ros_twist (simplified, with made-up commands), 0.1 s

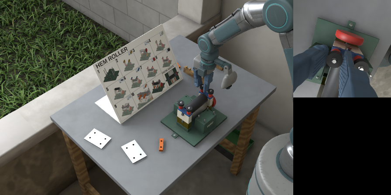R 523 -16 150, 0 -1 -100, -99 -13 0, 24. Base. Camera -177 817 1189, 56 -42 -72, -62 -78 -3

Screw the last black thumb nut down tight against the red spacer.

twist: {linear: {x: 0.009, y: 0.024, z: -0.001}, angular: {x: 0.00, y: -0.01, z: -2.21}}
gripper: {position: 0.000}
cmd_vel: {linear: {x: 0.000, y: 0.000}, angular: {z: 0.00}}
